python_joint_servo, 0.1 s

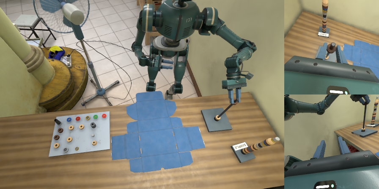R joints -12 13 -8 128 -87 70 -65, 303 -18 162, 11 99 1, 99 -11 1, 42. L joints 75 48 -63 96 39 -80 -122, 637 303 261, 74 20 -64, 27 -96 0, 29. Torso joints 382. Base. Camera 1093 -187 967, -54 -3 -84, -7 100 1
right.servo_j([-0.207, 0.232, -0.141, 2.239, -1.512, 1.214, -1.134])
right.gripper.move(0.042)
left.servo_j([1.315, 0.842, -1.098, 1.682, 0.686, -1.390, -2.138])
left.gripper.move(0.029)
torso.move(0.382)
base.move(0.000, 0.000, 0.000)

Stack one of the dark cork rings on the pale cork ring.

left.servo_j([1.217, 0.853, -1.131, 1.689, 0.607, -1.304, -2.075])
left.gripper.move(0.021)
